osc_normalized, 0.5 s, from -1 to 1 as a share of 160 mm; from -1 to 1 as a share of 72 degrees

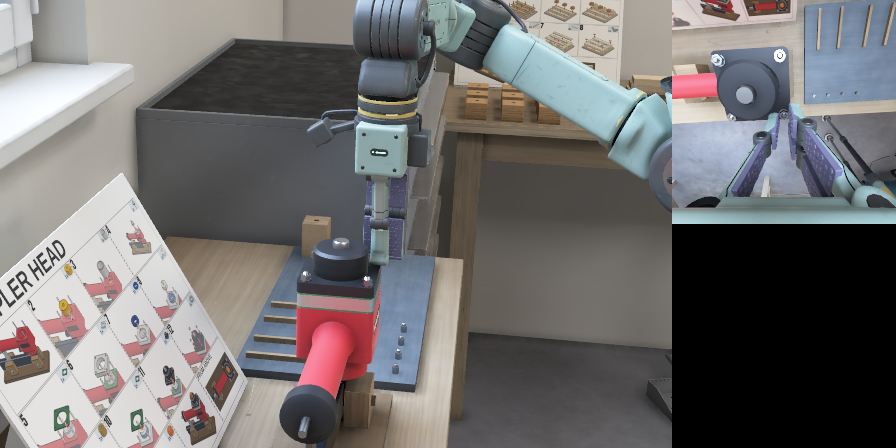R 658 133 201, 0 0 -100, -32 -95 0, 11. Base. Camera 843 1219 628, -11 -93 -34, -99 11 3

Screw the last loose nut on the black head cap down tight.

[0.008, -0.044, -0.003, 0.001, 0.000, 0.718, 0.75, 0.000, 0.000, 0.000]
